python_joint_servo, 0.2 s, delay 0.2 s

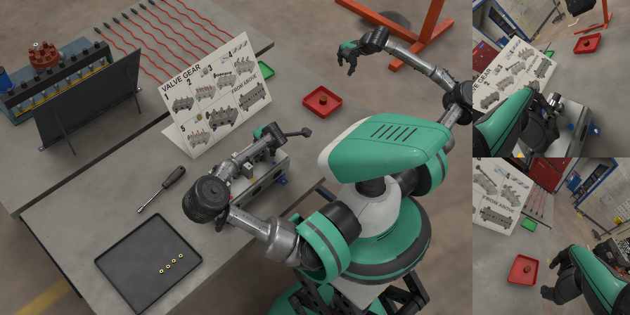R joints 110 87 -75 114 -103 86 -140, 472 -399 250, 0 0 -100, 97 -25 0, 23, tips 15 21 125, 15 73 125, 6 44 74, -10 40 66, -21 39 59. L joints 133 35 -113 124 80 -53 63, 430 -5 153, -1 1 -100, -85 53 1, 0, tips 19 -35 106, 19 -55 109, 7 -44 63, -10 -41 57, -22 -42 51. Torso joints 226. Base. Camera -263 698 1404, 47 -38 -80, -65 -76 -2
right.servo_j([1.913, 1.514, -1.309, 1.991, -1.798, 1.497, -2.442])
right.gripper.move(0.023)
right.move_thumb(0.015, 0.021, 0.125)
right.move_index(0.015, 0.073, 0.125)
right.move_middle(0.006, 0.044, 0.074)
right.move_ring(-0.010, 0.040, 0.066)
right.move_little(-0.021, 0.039, 0.059)
left.servo_j([2.326, 0.619, -1.971, 2.166, 1.392, -0.929, 1.101])
left.gripper.move(0.000)
left.move_thumb(0.019, -0.035, 0.106)
left.move_index(0.019, -0.055, 0.109)
left.move_middle(0.007, -0.044, 0.063)
left.move_ring(-0.010, -0.041, 0.057)
left.move_little(-0.022, -0.042, 0.051)
torso.move(0.226)
base.move(0.000, 0.000, 0.000)

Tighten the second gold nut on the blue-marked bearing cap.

right.servo_j([1.912, 1.513, -1.310, 1.991, -1.799, 1.498, -2.441])
right.move_ring(-0.010, 0.040, 0.065)
right.move_little(-0.021, 0.039, 0.060)
left.servo_j([2.057, 0.733, -1.773, 1.990, 1.849, -0.859, -0.054])
left.move_thumb(0.019, -0.042, 0.103)
left.move_index(0.021, -0.047, 0.104)
left.move_middle(0.007, -0.045, 0.062)
left.move_ring(-0.010, -0.043, 0.056)
left.move_little(-0.021, -0.042, 0.051)
